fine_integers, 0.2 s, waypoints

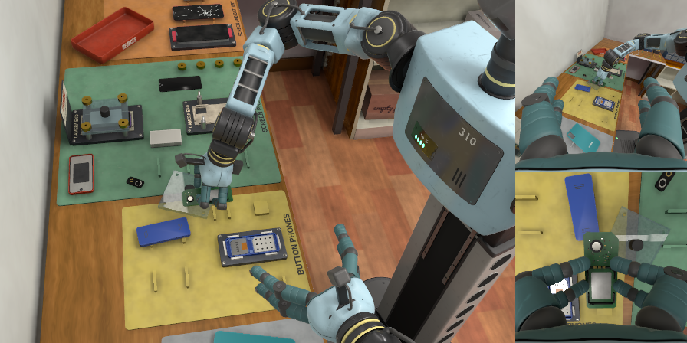R 450 -295 83, 26 -9 -96, -30 -95 1, 20, tips 19 -19 107, 19 17 107, -19 24 109, -19 -24 109. L 468 98 406, -4 -96 -28, -99 1 13, 112, tips 19 66 131, 19 -66 131, -19 -66 131, -19 66 131. Base. Camera 745 418 1087, -33 -55 -76, -88 46 5
45022,-29459,8301,30250,-4696,4274,2042,1858,-1926,10716,1857,1736,10657,-1857,2402,10949,-1857,-2384,10929,46761,9835,40603,14552,-13252,9448,11170,1858,6611,13103,1857,-6614,13101,-1857,-6614,13101,-1857,6615,13100,0,0,0

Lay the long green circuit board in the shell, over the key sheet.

42411,-23632,8241,30310,-4702,4198,2026,1858,-1964,10708,1857,1779,10611,-1857,1720,10648,-1857,-1785,10629,46764,9858,40597,14547,-13239,9458,11170,1858,6612,13103,1857,-6616,13100,-1857,-6616,13100,-1857,6616,13100,4,18,-1
